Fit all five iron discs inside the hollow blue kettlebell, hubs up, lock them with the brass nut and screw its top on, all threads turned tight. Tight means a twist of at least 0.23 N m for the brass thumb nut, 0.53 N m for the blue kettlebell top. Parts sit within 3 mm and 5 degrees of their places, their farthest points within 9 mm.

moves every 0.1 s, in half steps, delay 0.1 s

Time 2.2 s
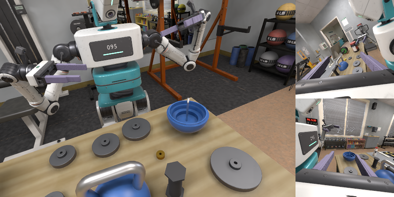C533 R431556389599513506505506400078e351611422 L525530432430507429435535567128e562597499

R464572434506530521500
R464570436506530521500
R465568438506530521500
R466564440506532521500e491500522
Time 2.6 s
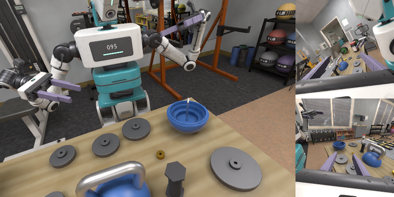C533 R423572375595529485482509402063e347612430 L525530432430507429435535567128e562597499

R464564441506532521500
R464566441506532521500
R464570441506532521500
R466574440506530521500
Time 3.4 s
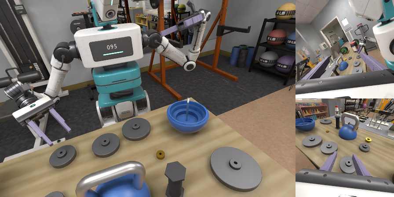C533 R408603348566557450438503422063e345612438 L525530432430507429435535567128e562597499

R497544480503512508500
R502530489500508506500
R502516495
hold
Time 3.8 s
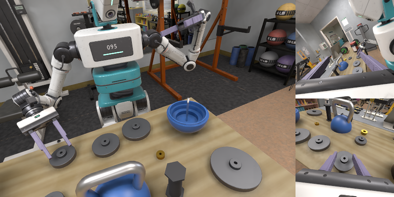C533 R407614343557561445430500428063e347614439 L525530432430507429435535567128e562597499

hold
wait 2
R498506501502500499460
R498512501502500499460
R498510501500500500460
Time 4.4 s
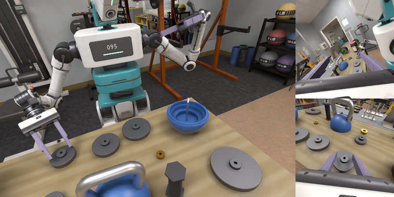C533 R407615343556562445430500428063e347614439 L525530432430507429435535567128e562597499

hold
R500500500500500500460
R500500500500500500465
hold
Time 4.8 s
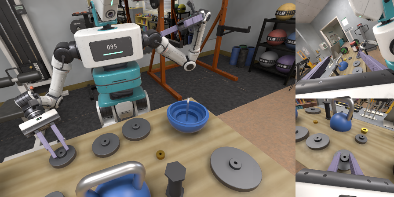C533 R407616343556562445430500428035e348614440 L525530432430507429435535567128e562597499

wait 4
R510488503
R522474507500498500500
R538448510497494499500
R550430514499492498500
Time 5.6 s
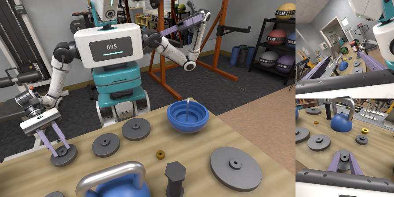C533 R409614344556562446430500428035e348614438 L525530432430507429435535567128e562597499

R559418515499492498500e511486424
R564416518497490499500e518482415
R566414519497490499500e521474410
R566416519499490498500e528468405
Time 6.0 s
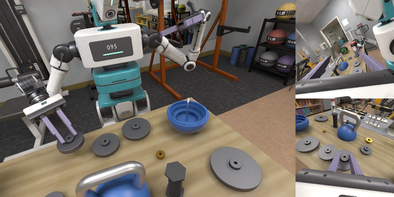C533 R419600346559562449434500425035e350611423 L525530432430507429435535567128e562597499

R569418520499488498500e538464406
R575422520499488498500e544458408
R580430520499488498500e533444414
R585438523497486499500e540444422
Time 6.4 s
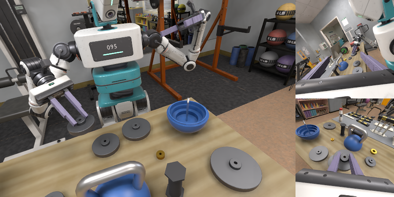C533 R437581352564562454441500419035e358602402 L525529432430507429435535567128e562597499

R590446525497486499500e546446433
R594454526499486498500e551448441
R597464527499488498500e563460452
R599474528499488498500
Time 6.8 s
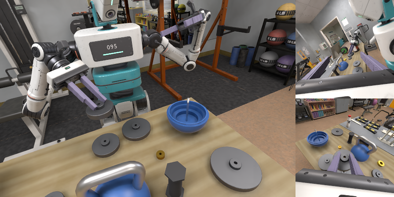C533 R456570357568562461450500414035e368590386 L525530432430507429435535567128e562597499

R603484527499486498500
R603490527499486496500
R602494529499486496500
R602496529499488498500e582490496
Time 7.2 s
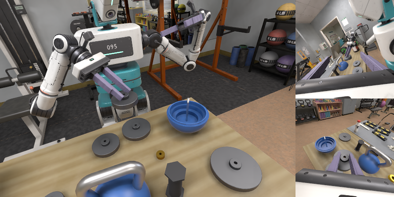C533 R478567363571562467458500409035e385584380 L525530432430507429435535567128e562597499

R604496529499488498500
R604498529499488498500
R601502527499488498500
R601506526499488498500
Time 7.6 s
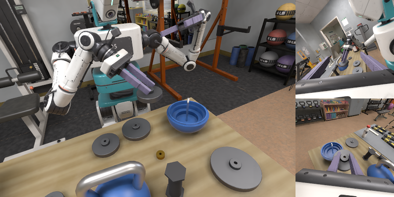C533 R501567370574562474467500406035e402581380 L525530432430507429435535567128e562597499

R601512526501490496500
R601518526501490496500e564502524
R594526526499490498500
R583530523499492498500
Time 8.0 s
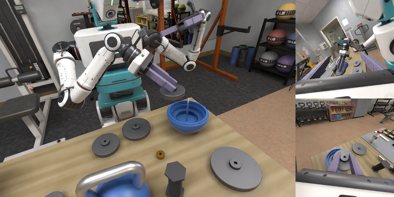C533 R523570376576562480475500403035e416579383 L525530432430507429435535567128e562597499

R560524514
R538518510501498497500e515498507
R517508505e504496501
R504500501499498498500
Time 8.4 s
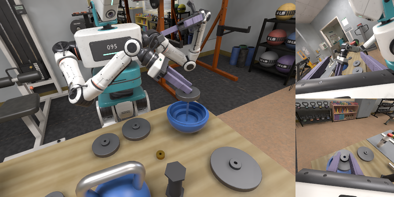C533 R537577380577562483478500402035e424578387 L525530432430507429435535567128e562597499

hold
hold
hold
R497504499
R497512499
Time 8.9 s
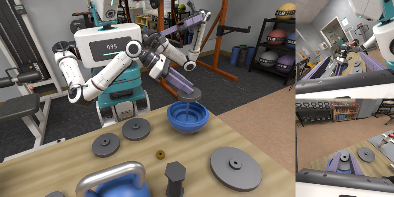C533 R537577380577562484479500402035e424578387 L525530432430507429435535567128e562597499

R500516500
R500514500
R498514501
R498514501
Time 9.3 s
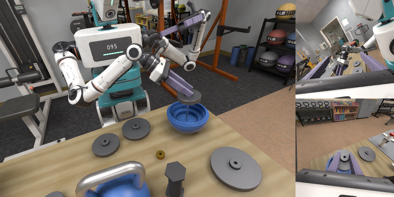C533 R537580380577562484479500402035e423580387 L525530432430507429435535567128e562597499

R501514502
R501512502
R498506501
hold
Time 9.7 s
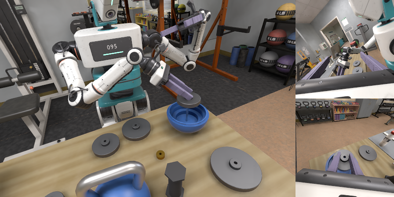C533 R537584380577562483479500402035e422582387 L525530432430507429435535567128e562597499

hold
hold
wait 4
R499512503
R498532501
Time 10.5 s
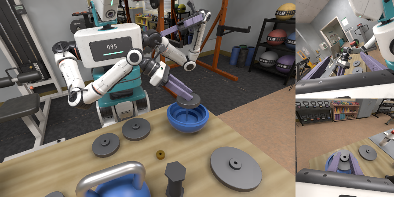C533 R537584380577562483479500402035e421582387 L525530432430507429435535567128e562597499

R499548498
R500556500
R499560503
R498560501
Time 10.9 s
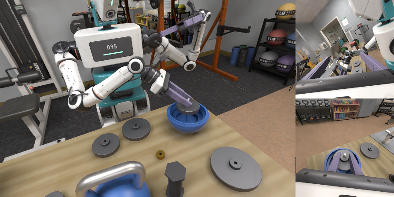C533 R537594380577562483479500402035e419587389 L525530432430507429435535567128e562597499

R497558499
R498554501
R498540501
R498526501
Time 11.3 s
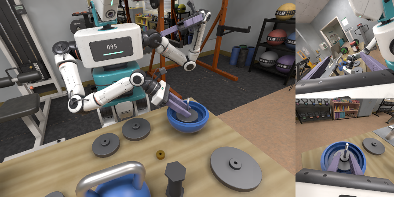C533 R537608380577561483479500402035e415594392 L525530432430507429435535567128e562597499

hold
hold
R498502501
hold
